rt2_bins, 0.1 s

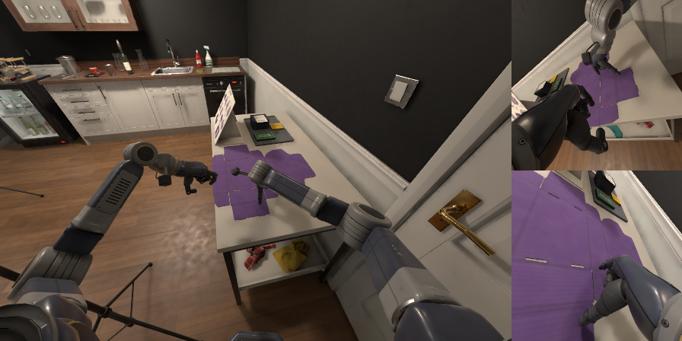R 641 -3 26, 0 0 -100, 97 -22 0, 72, tips 15 -12 123, 15 106 124, 6 44 74, -10 40 67, -21 39 60. L 549 220 129, 5 -8 -100, -59 80 -9, 30, tips 15 -15 108, 16 -78 109, 6 -43 73, -10 -40 65, -21 -39 59. Base. Head 3 40. Camera 119 6 591, 76 4 -65, 5 -100 0

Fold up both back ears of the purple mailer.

0 128 128 128 128 128 128 64 128 128 128 128 128 128 128 128 128 128 128 128 128 128 128 133 122 124 127 127 119 170 128 128 128 128 128 128 128 128 128 128 128 128 128 128 128 128 128 128 128 128
